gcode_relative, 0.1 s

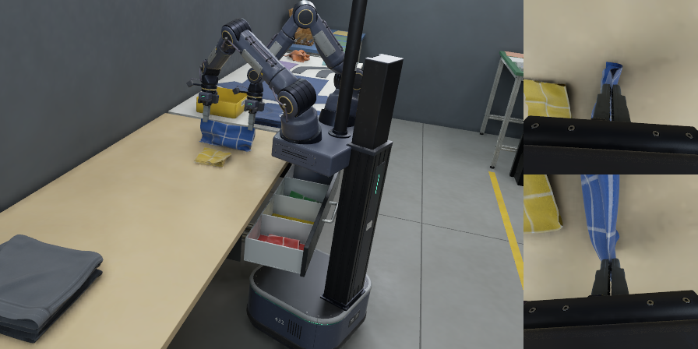R 360 71 902, -6 15 -99, 35 -92 -16, 2. L 556 144 902, -5 15 -99, 35 -92 -16, 2. Base. Camera -880 1708 1633, 52 -74 -42, -79 -61 8

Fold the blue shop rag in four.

T1 G91 G1 X1.7 Y-5.4 Z-3.6 A1.1 B0.9 C0.0 S0.0
T2 G91 G1 X1.7 Y-5.0 Z-3.0 A0.8 B0.1 C0.1 S0.0
